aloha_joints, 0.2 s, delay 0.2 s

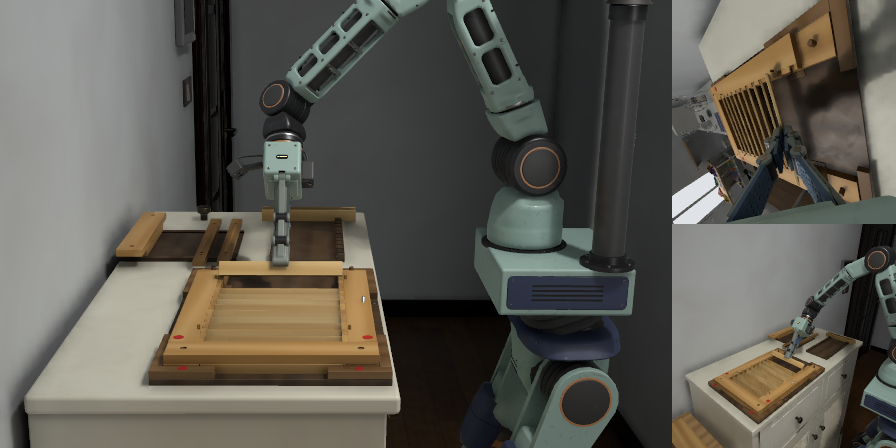R joints -10 20 -8 116 54 57 -34, 454 198 59, 0 64 -77, 0 -77 -64, 4. Torso joints 408. Base. Camera 389 1626 480, -1 -97 -25, -100 1 1
[-0.169, 0.356, -0.148, 2.018, 0.940, 1.003, -0.593, 0.03, 0.408, 0.000, 0.000, 0.000]

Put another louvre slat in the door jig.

[-0.163, 0.357, -0.143, 2.031, 0.962, 0.991, -0.619, 0.00, 0.408, 0.000, 0.000, 0.000]
